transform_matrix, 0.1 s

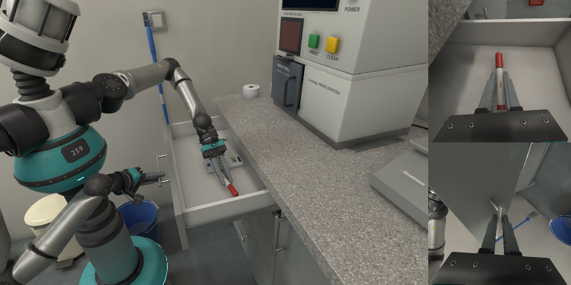R 154 187 35, 5 87 -49, -43 -43 -79, 12. L 370 278 29, 63 -44 -64, -57 -82 -1, 16. Camera 677 -244 551, -47 71 -52, 86 51 -7
right matrix: 0.901 -0.432 0.052 0.154 -0.254 -0.427 0.868 0.187 -0.353 -0.795 -0.494 0.035; gripper: 0.012
left matrix: 0.522 -0.570 0.634 0.370 -0.368 -0.822 -0.435 0.278 0.769 -0.006 -0.639 0.029; gripper: 0.016

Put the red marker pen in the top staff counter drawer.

right matrix: 0.899 -0.434 0.052 0.155 -0.256 -0.425 0.868 0.186 -0.355 -0.794 -0.493 0.035; gripper: 0.000
left matrix: 0.524 -0.569 0.634 0.371 -0.369 -0.822 -0.433 0.278 0.768 -0.008 -0.641 0.018; gripper: 0.001
